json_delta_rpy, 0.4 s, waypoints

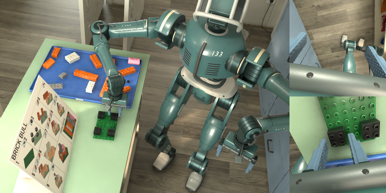R 411 -250 46, -1 -2 -100, 48 -88 1, 38. L 441 329 221, 0 0 -100, 0 -100 0, 110. Base. Camera 1268 391 1335, -59 -34 -74, -56 82 8

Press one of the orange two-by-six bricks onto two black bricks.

{"right": {"position": {"x": -96.2, "y": -124.8, "z": 13.9}, "rotation": {"roll": 0.3, "pitch": 0.0, "yaw": 12.9}, "grip": 0.40}, "left": {"position": {"x": -0.1, "y": -0.1, "z": -0.3}}}
